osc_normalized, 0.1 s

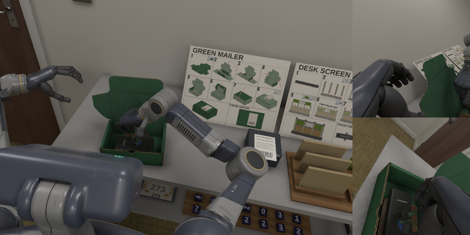R 531 3 837, 10 -3 -99, 35 94 1, 25, tips 17 19 107, 16 75 108, 6 44 74, -10 40 65, -21 38 59. L 587 204 985, 15 -76 -63, -51 49 -71, 62, tips 15 -8 124, 21 -85 125, 4 -85 125, -12 -87 122, -28 -88 109. Base. Camera -142 -133 1568, 73 -1 -68, 4 -100 6

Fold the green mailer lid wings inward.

[-0.027, 0.002, 0.054, 0.000, 0.000, 0.000, 0.47, 0.000, 0.000, 0.000, 0.000, 0.000, 0.000, 0.000, 0.000, 0.000, 0.000, 0.000, 0.000, 0.000, 0.000, 0.000, -0.002, 0.000, 0.001, 0.000, 0.000, 0.000, -0.30, 0.000, 0.000, 0.000, 0.000, 0.000, 0.000, 0.000, 0.000, 0.000, 0.000, 0.000, 0.000, 0.000, 0.000, 0.000, 0.000, 0.000, 0.000]
